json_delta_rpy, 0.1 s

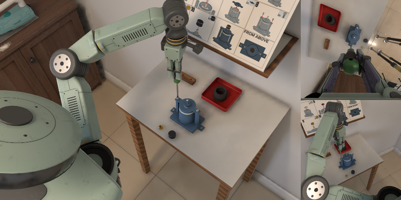R 663 48 279, 0 1 -100, -94 -35 0, 31. Base. Camera 140 -396 1064, 38 45 -81, 66 -74 -10

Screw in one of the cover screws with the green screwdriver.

{"arm": {"position": {"x": 0.3, "y": -0.5, "z": 0.8}, "rotation": {"roll": 0.0, "pitch": 0.0, "yaw": 12.4}, "grip": 0.00}}
